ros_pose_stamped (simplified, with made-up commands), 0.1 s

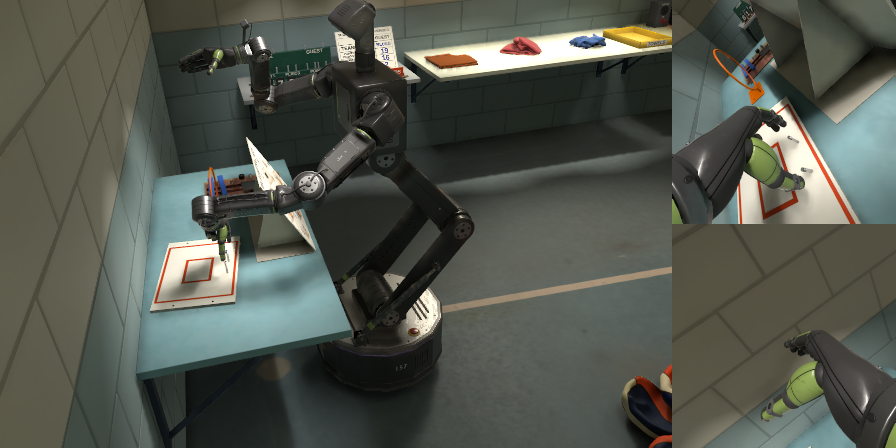R 539 -158 1254, 74 62 -26, 67 -73 17, 96, tips 15 -12 123, 21 106 124, 4 106 125, -13 107 122, -28 104 102. L 561 193 787, 0 0 -100, 21 98 0, 84, tips 15 3 124, 24 -96 126, 6 -96 125, -10 -40 66, -21 -39 60. Base. Camera 586 1723 1724, -21 -84 -51, -96 28 -6
right_pose: {position: {x: 0.5392, y: -0.1576, z: 1.2542}, orientation: {x: -0.721, y: -0.335, z: -0.586, w: 0.155}}
right_gripper: {position: 0.0960}
right_thumb: {thumb_x: 0.0149, thumb_y: -0.0120, thumb_z: 0.1231}
right_index: {index_x: 0.0211, index_y: 0.1056, index_z: 0.1242}
right_middle: {middle_x: 0.0039, middle_y: 0.1063, middle_z: 0.1253}
right_ring: {ring_x: -0.0125, ring_y: 0.1067, ring_z: 0.1216}
right_little: {little_x: -0.0281, little_y: 0.1044, little_z: 0.1022}
left_pose: {position: {x: 0.5605, y: 0.1932, z: 0.7875}, orientation: {x: -0.107, y: -0.994, z: 0.002, w: 0.000}}
left_gripper: {position: 0.0840}
left_thumb: {thumb_x: 0.0149, thumb_y: 0.0028, thumb_z: 0.1242}
left_index: {index_x: 0.0237, index_y: -0.0961, index_z: 0.1255}
left_middle: {middle_x: 0.0064, middle_y: -0.0964, middle_z: 0.1253}
left_ring: {ring_x: -0.0098, ring_y: -0.0399, ring_z: 0.0659}
left_little: {little_x: -0.0214, little_y: -0.0390, little_z: 0.0595}
base: {forward: 0.0000, left: 0.0000, turn_left: 0.000}

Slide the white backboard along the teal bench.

right_pose: {position: {x: 0.5393, y: -0.1575, z: 1.2541}, orientation: {x: -0.721, y: -0.335, z: -0.587, w: 0.155}}
left_pose: {position: {x: 0.5617, y: 0.1934, z: 0.7833}, orientation: {x: -0.098, y: -0.995, z: 0.002, w: 0.001}}
left_gripper: {position: 0.0843}
left_thumb: {thumb_x: 0.0150, thumb_y: 0.0031, thumb_z: 0.1241}
left_index: {index_x: 0.0239, index_y: -0.0959, index_z: 0.1249}
left_middle: {middle_x: 0.0063, middle_y: -0.0957, middle_z: 0.1249}
left_ring: {ring_x: -0.0102, ring_y: -0.0399, ring_z: 0.0668}
left_little: {little_x: -0.0212, little_y: -0.0390, little_z: 0.0602}
